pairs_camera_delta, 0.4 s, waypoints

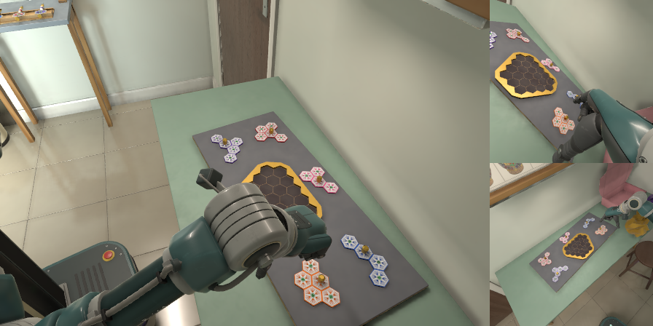R 73 148 529, 0 70 72, 78 -45 43, 72, tips 15 -12 123, 16 105 124, 6 44 74, -10 40 66, -21 39 60. Camera 636, 0 -69 -72

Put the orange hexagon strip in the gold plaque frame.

position x=+24 y=+14 z=+17 grip=-13 thumb thumb_x=+0 thumb_y=+11 thumb_z=+1 index index_x=+0 index_y=-11 index_z=+1 middle middle_x=+0 middle_y=+0 middle_z=+0 ring ring_x=+0 ring_y=-1 ring_z=+0 little little_x=+1 little_y=+0 little_z=+0
